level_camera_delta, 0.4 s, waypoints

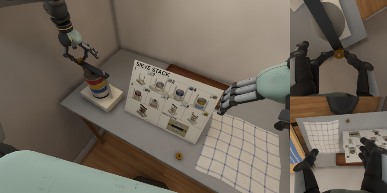R 263 295 170, 0 100 1, -88 0 47, 112, tips 0 -65 145, 23 64 147, 0 64 147, -23 64 147. L -330 431 569, 0 100 0, -90 0 -44, 23, tips 0 22 144, 23 -82 143, 0 -18 146, -23 -88 141. Base. Camera 689, 0 80 61, 100 0 0

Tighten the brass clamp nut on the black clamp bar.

R500500500500500500501t500500500i500500500m500500500r500500500 L501500499501607500485t500484494i500504501m500521492r500499499 B500500500
